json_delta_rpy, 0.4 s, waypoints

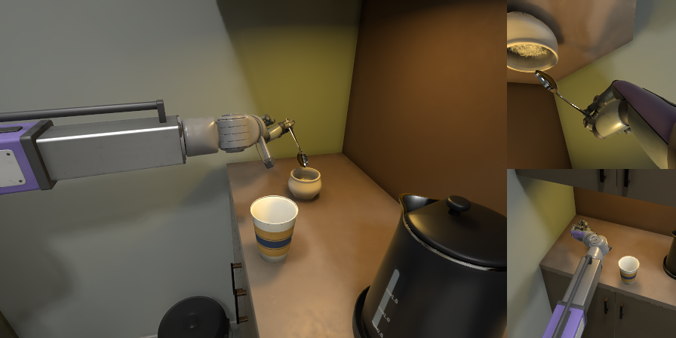R 900 -196 182, 98 -11 16, 18 79 -59, 0, tips 15 41 121, 24 52 120, 6 52 122, -8 28 64, -17 31 56. Camera 389 -696 422, 54 70 -46, 78 -62 -2

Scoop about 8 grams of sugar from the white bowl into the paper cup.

{"arm": {"position": {"x": 2.3, "y": -1.9, "z": -17.0}, "rotation": {"roll": 4.6, "pitch": 1.7, "yaw": 3.6}, "thumb": {"thumb_x": 1.7, "thumb_y": 13.3, "thumb_z": -5.7}, "index": {"index_x": -2.0, "index_y": -5.1, "index_z": -2.1}, "middle": {"middle_x": -0.2, "middle_y": -6.1, "middle_z": -3.4}, "ring": {"ring_x": -0.1, "ring_y": 0.1, "ring_z": -0.9}, "little": {"little_x": 0.9, "little_y": -0.2, "little_z": 1.9}}}
